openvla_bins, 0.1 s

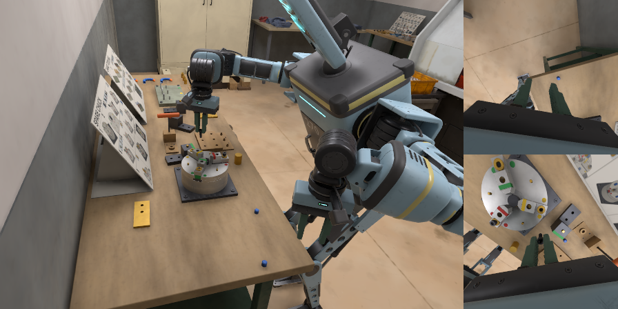R -108 -90 1065, -8 84 53, -97 -20 17, 12. L 172 173 654, -7 84 53, -97 -18 16, 36. Base. Camera 661, 8 -85 -53

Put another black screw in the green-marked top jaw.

129 133 109 128 128 128 22 128 128 128 128 128 128 83 128 128 128
